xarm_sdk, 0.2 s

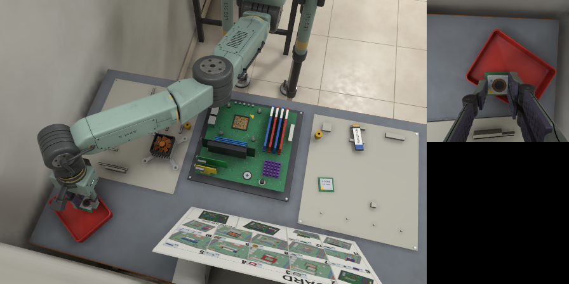R 877 -325 850, 20 -11 -97, -1 -99 11, 31. Base. Camera 1014 102 1681, -40 -16 -90, -24 97 -7
arm.set_servo_cartesian([876.7, -325.4, 849.9, 173.8, -11.4, 0.4])
arm.set_gripper_position(218)
base.move(0.0, 0.0, 0.0)

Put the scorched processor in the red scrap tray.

arm.set_servo_cartesian([883.4, -330.1, 840.6, 173.6, -12.7, 0.5])
arm.set_gripper_position(154)
base.move(0.1, 0.0, 0.0)
